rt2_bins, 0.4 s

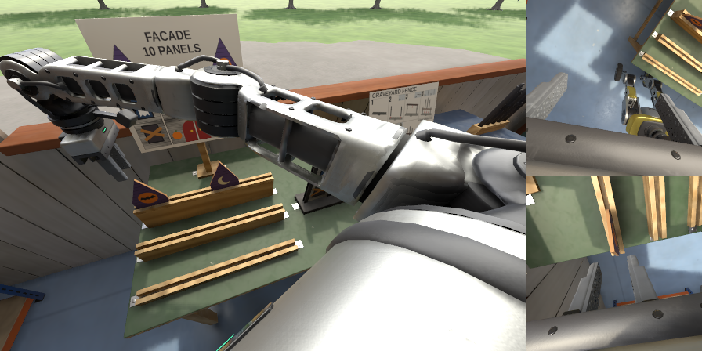R 547 46 248, 0 0 -100, -95 32 0, 33. L 401 331 559, 0 0 -100, 0 -100 0, 110. Base. Head -37 47. Camera 104 -48 549, 55 -41 -73, -60 -80 0

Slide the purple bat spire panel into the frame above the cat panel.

0 128 128 104 128 128 128 179 128 128 128 128 128 128 0 128 128 128 128 128
